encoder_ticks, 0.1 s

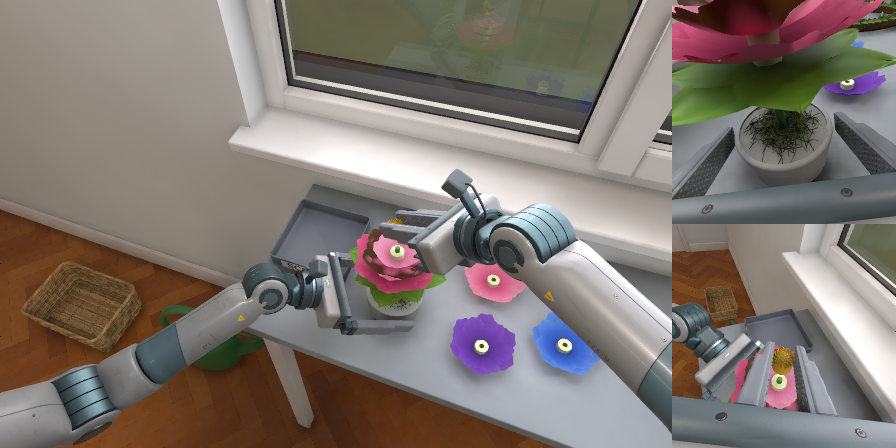R joints 15 75 -18 125 -95 43 -9, 563 -293 251, 56 56 -61, 71 -71 0, 25. L joints 29 -6 -54 79 -134 41 -30, 560 -301 40, 25 -87 -42, -96 -27 -1, 128. Torso joints 711. Camera 87 -276 847, 62 10 -78, 9 -99 -6
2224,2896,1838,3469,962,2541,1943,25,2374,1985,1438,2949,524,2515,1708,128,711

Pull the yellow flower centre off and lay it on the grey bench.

2218,2900,1840,3469,964,2536,1942,0,2374,1985,1438,2949,524,2515,1708,128,711
